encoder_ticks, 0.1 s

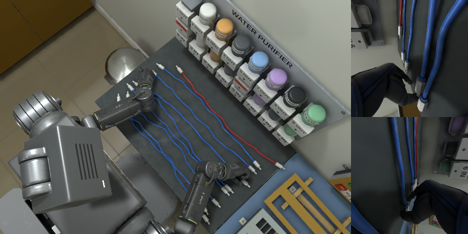R joints -3 16 -26 89 -46 -67 26, 440 -295 11, 0 -74 -67, 100 0 0, 14, tips 13 20 104, 13 58 105, 5 36 63, -8 34 56, -18 33 50. L joints -6 6 -13 89 -53 -66 22, 424 309 12, -12 73 -67, -99 -15 1, 14, tips 13 -21 105, 13 -58 106, 5 -36 62, -8 -34 56, -18 -33 50. Torso joints 876. Base. Camera 183 -177 1286, 17 19 -97, 74 -67 0
2018,2234,1756,3065,1529,1282,2346,14,13,20,104,13,58,105,5,36,63,-8,34,56,-18,33,50,1983,2120,1898,3065,1448,1297,2299,14,13,-21,105,13,-58,106,5,-36,62,-8,-34,56,-18,-33,50,876,0,0,2048

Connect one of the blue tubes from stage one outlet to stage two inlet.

2018,2234,1756,3066,1529,1282,2346,14,13,20,104,13,58,105,5,36,63,-8,34,56,-17,34,50,1966,2121,1896,3077,1443,1296,2304,14,13,-21,105,13,-58,106,5,-37,63,-8,-34,56,-18,-33,51,876,0,0,2048
